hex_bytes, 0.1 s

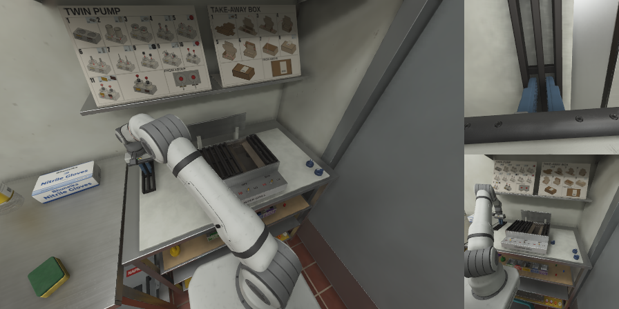R -419 611 534, 0 100 0, -92 0 -39, 13. Base. Camera 1542, 0 68 73, 100 0 0

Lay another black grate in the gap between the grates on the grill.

8027FF80480180280EFFF800800800
